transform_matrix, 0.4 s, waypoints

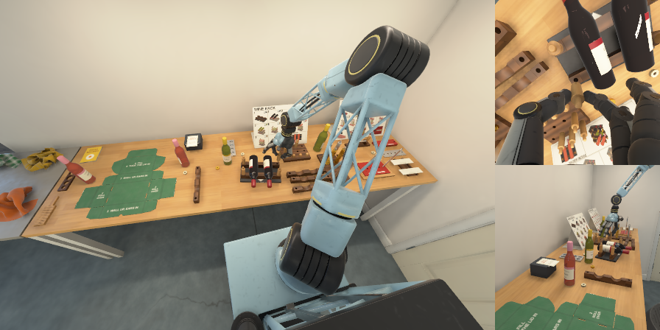R 657 -178 140, 5 4 -100, 70 71 7, 17, tips 0 -22 175, 30 94 176, 0 19 177, -30 95 176. Base. Camera 14 186 922, 61 -14 -78, -23 -97 0
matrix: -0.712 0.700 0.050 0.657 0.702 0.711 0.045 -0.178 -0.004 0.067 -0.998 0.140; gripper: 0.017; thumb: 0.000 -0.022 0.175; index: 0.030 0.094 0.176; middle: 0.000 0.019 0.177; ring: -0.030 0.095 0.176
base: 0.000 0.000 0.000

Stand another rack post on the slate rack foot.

matrix: -0.714 0.699 0.050 0.657 0.701 0.712 0.045 -0.177 -0.004 0.067 -0.998 0.131; gripper: 0.003; thumb: 0.000 -0.003 0.167; middle: 0.000 -0.010 0.164
